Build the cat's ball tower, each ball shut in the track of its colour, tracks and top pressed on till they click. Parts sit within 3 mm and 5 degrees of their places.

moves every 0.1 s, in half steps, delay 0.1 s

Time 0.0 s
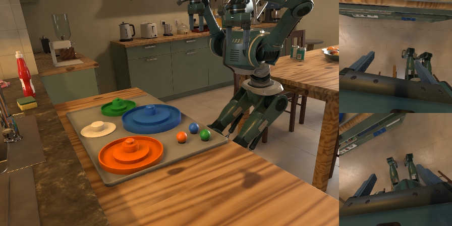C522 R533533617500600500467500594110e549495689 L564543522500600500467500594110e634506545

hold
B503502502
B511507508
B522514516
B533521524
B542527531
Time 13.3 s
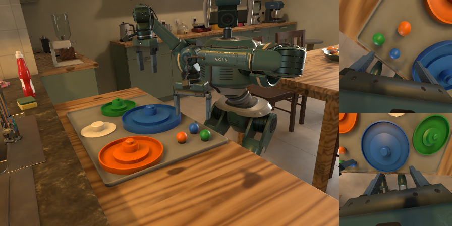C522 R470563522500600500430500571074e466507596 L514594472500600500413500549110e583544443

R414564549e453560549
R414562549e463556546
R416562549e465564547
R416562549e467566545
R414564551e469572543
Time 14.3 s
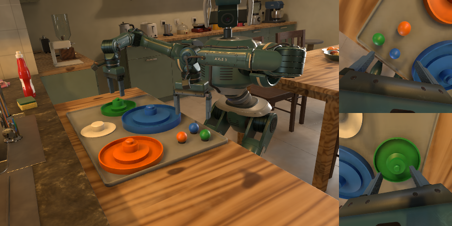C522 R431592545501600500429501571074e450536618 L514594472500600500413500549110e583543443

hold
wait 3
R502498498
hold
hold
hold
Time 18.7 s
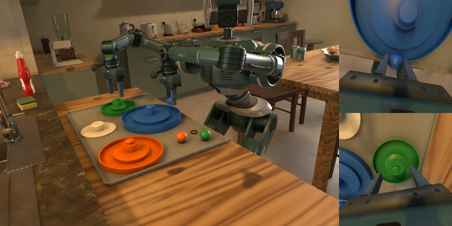C522 R430593545500600500429500571074e449537618 L494598519500600500450500587036e546542464

hold
L498520500
L498538498
L498542500
L498532500500500500513
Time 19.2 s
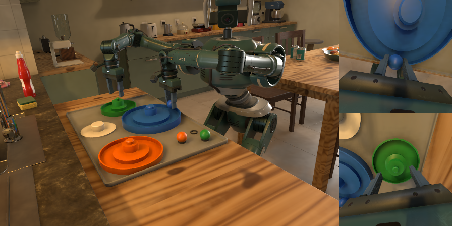C522 R430593545500600500429501571074e449537618 L494603519500600500450500587036e545544464

L500518500
hold
hold
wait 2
L500474500
L498450496
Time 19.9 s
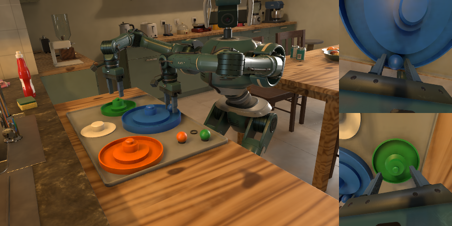C522 R430593545500600500429501571074e449537618 L494606519500600500450500587049e545547463

L490434479498498502500
L480436458495498506525
L469446430495498508500
L463460412495498508500e528482481
L460474403495498508500
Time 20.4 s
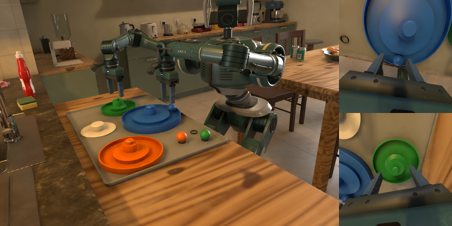C522 R430593545500600500429501571074e449537618 L490592511497600498449500586064e548541462

L458480401495496508500
L456486401495496508500
L456490401495498508500
L456492401495498510500e507502493
L458494399493496509500
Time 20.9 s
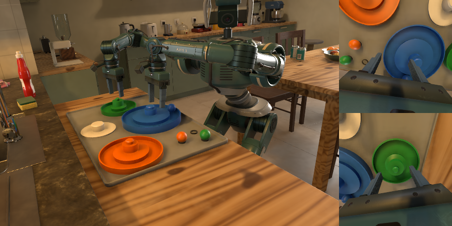C522 R430593545500600500429501571074e449537618 L479587485490599494447500585074e553541458

L458496401493496509500
L456502401495498508500
L456504401495498508500
L456506401495496510500
L456512401493496509500e472512519
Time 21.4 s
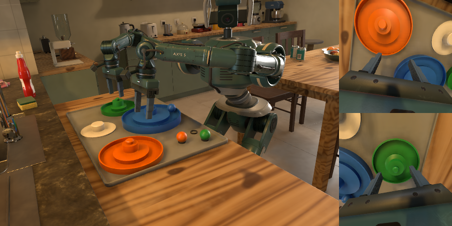C522 R430593545500600500429500571074e449537618 L469586459484598489445500584074e552543458

L458518407493498509500
L467524428495498508500
L477528451497498506500
L486518476
L495506493498500502500
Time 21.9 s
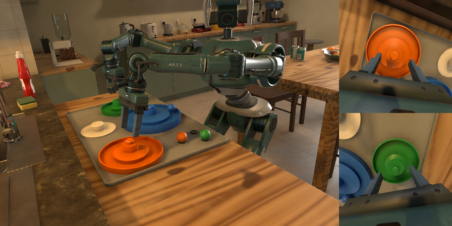C522 R430593545500600500429500571074e449537618 L460591438478596485443500582074e545548463

hold
hold
L500528502
L498554504
R500500500 L500564504
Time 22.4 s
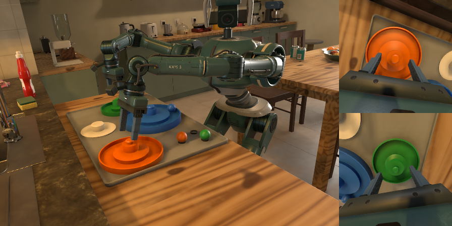C522 R430593545500600500429501571074e449537618 L459594437477596484443500582074e545549463

L500550504
L500530502
hold
hold
L500500500500500500464
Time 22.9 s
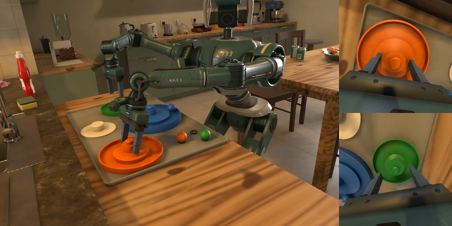C522 R430593545500600500429500571074e449537618 L459605437477596484443500582074e545555461

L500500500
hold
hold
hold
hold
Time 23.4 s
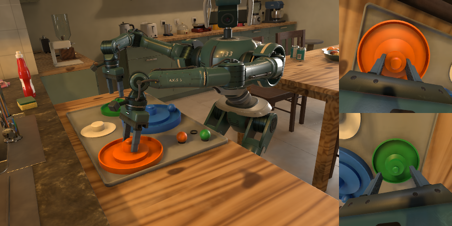C522 R430592545500600500429501571074e449537618 L459605437477596484443500582051e545555461

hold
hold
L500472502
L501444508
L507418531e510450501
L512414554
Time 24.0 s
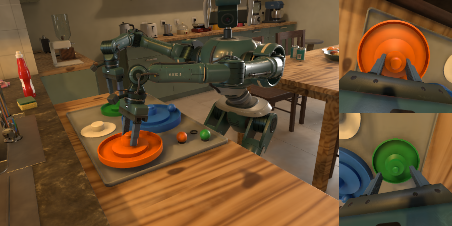C522 R430593545500600500429501571074e449537618 L459597439477596484443500582052e545552461

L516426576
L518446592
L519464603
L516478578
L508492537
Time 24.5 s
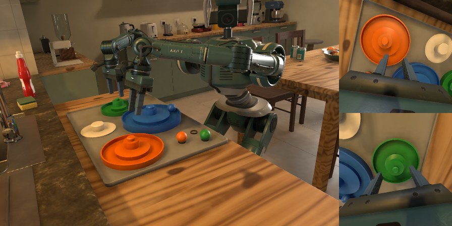C522 R430593545500600500429501571074e449536618 L463582461477596484443500582038e550542460

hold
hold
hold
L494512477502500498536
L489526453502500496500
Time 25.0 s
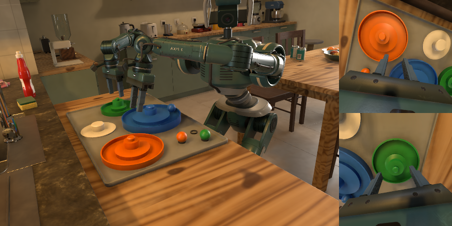C522 R430592545500600500429501571074e449536618 L464581463477596484443500582038e550541460

L486540428505500494500
L482544420505500492500
L484538426505500494500
L488530444502500496500
L493514469
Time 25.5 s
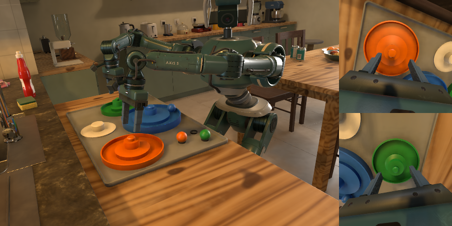C522 R430593545500600500429500571074e449536619 L460591445482598488443499582074e544548464

hold
hold
hold
L500528500
L500556500
L500566500
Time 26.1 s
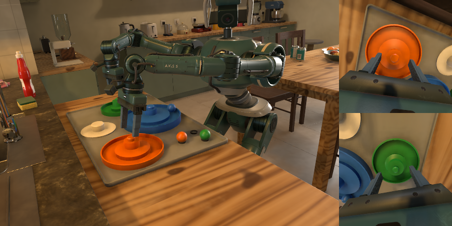C522 R430592545500600500429501571074e449536618 L460594443482598488443500582074e542550465

L500550500
L500528500
L500512500
hold
L500500500500500500464
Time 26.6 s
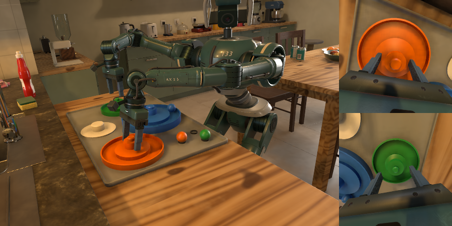C522 R430593545500600500429501571074e449536618 L460605442483598488443500582074e543555463

hold
hold
hold
hold
hold
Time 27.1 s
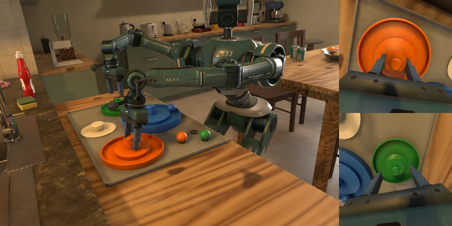C522 R430593545500600500429501571074e449536618 L460605442483598488443500582051e543556463

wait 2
L500472502
L502444504e497464508
L504416519
L508408535
L512416562
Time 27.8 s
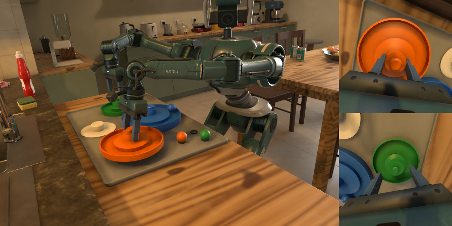C522 R430593545500600500429501571074e449537618 L460595444483598488443500582050e543550464

L516434580
L520454595
L521470601e512470497
L521486605
L521496607
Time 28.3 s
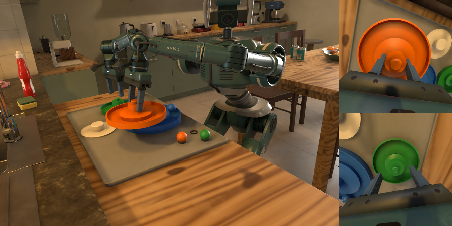C522 R430592545500600500429501571074e449536618 L464580465482598488443500582050e547540463

L521506607
L521510607
L521516607e484492520
L519518603e481492524
L517518584e482496522
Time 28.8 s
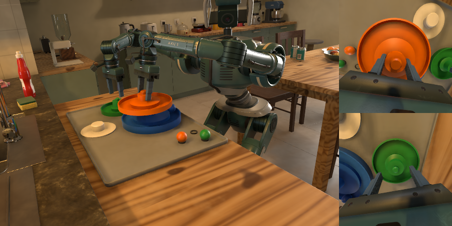C522 R430593545500600500429500571074e449537618 L469581492482598488442500582050e546538466

L512516562e484502516
L507508531e489500511
L503504510
L500500500
hold
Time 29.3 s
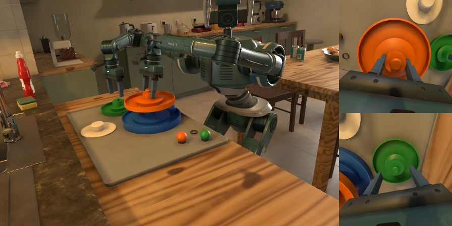C522 R430592545500600500429501571074e449536618 L472584506483598488443500582050e543537469

hold
L500508500
L500516498
L500520498
L500518500
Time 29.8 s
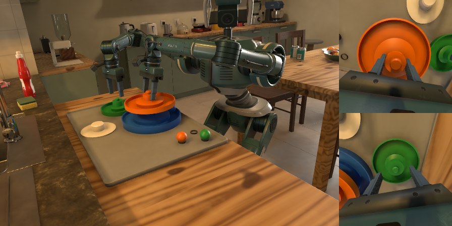C522 R430593545500600500429501571074e449536618 L472587506483598488443500582050e543538469

L500520500
L500522500
L500526500
L500532500
L500538500
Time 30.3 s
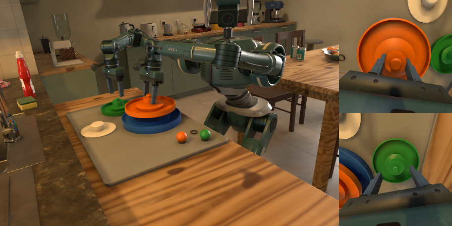C522 R431592545500600499429500571074e449536618 L472590506482598488443500582050e542541468

L500540500500500498500
L500526500
L500512500
L500500500
L500492500
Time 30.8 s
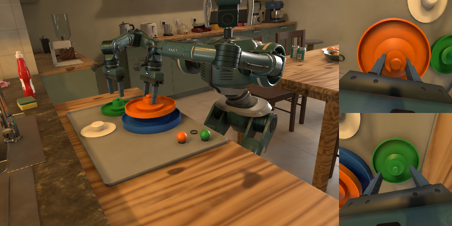C522 R431593545500600500429500571074e449537618 L472590506482598488442499582050e542541468

L500490500
hold
hold
hold
hold
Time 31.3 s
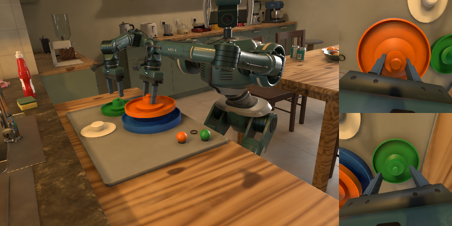C522 R430592545500600500429501571074e449536619 L472590506483598488443500582050e542541469

hold
hold
L500498500
L500502500500500500518
L500504500e502496500
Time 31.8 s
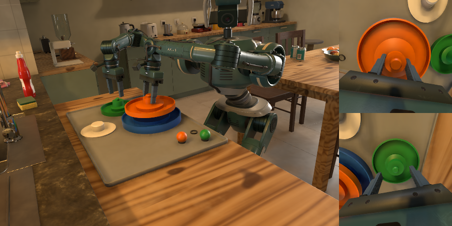C522 R430592545500600500429500571074e449536618 L472590506483598488443500582050e542541469

hold
hold
L502502500
hold
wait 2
L500476500
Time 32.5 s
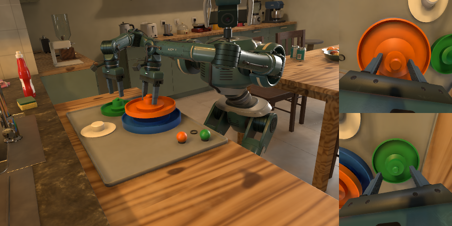C522 R430593545500600500429501571074e449536618 L472590506483598488443500582068e542540469

L502450498
L507430489502498498500
L517430472502498496489
L532456445505498494500
L546488424505496492500e550498449
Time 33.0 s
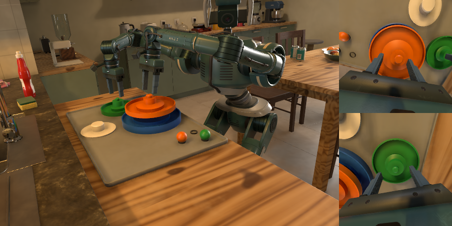C522 R430593545500600500429501571074e449536619 L474576502485598489442500581060e544535469

L551516413507496493500e554512441
L551528413505496492500e558520442
L549538417505496492500e556528448
L549542417505496490500
L549546419507496491500
